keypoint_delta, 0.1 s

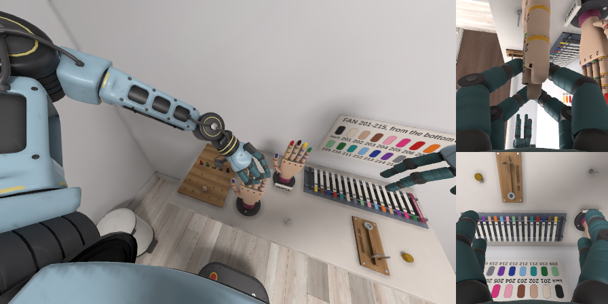R 430 300 160, 0 100 0, -94 0 33, 112, tips 19 -66 131, 19 66 131, -19 66 131, -19 -66 131. L 103 393 255, 69 70 -17, 20 4 98, 8, tips 18 10 129, 19 -15 130, -19 -4 130, -19 4 130. Base. Camera 617, 0 75 66, 100 0 0

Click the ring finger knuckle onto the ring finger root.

R500500500 L501511500498500491501501507t501466476i500548454m500543453r500457453 B500500500
